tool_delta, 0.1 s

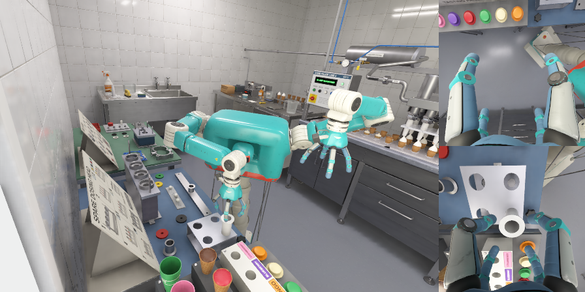R 80 555 671, 1 100 0, 97 -1 -23, 70, tips 0 -42 123, 42 0 123, 0 42 123, -42 0 123. L 384 318 654, 0 100 0, -96 0 29, 126, tips 0 73 123, 73 0 123, 0 -73 123, -73 0 123. Base. Camera 736, 3 39 92, 100 -8 0

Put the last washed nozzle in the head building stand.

R500499522500500500491t500504500i495500500m500495500r504500500 L500500500 B500500500
